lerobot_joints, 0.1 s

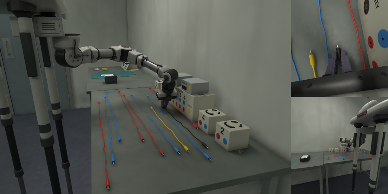R joints -37 90 107 97 -76 -95 -152, 750 3 835, -1 42 -91, 100 1 0, 10. Torso joints 671. Base. Camera 349 -1072 1239, 25 93 -29, 97 -26 -1
{"j1.pos": -36.9, "j2.pos": 90.1, "j3.pos": 106.8, "j4.pos": 96.5, "j5.pos": -76.2, "j6.pos": -95.3, "j7.pos": -151.8, "grip.pos": 9, "t1.pos": 670.9, "forward.pos": 0.0, "left.pos": 0.0, "turn_left.pos": 0.0}

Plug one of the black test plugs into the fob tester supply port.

{"j1.pos": -37.3, "j2.pos": 90.7, "j3.pos": 106.1, "j4.pos": 97.4, "j5.pos": -76.6, "j6.pos": -95.8, "j7.pos": -151.6, "grip.pos": 0, "t1.pos": 671.0, "forward.pos": -0.1, "left.pos": 0.0, "turn_left.pos": 0.0}
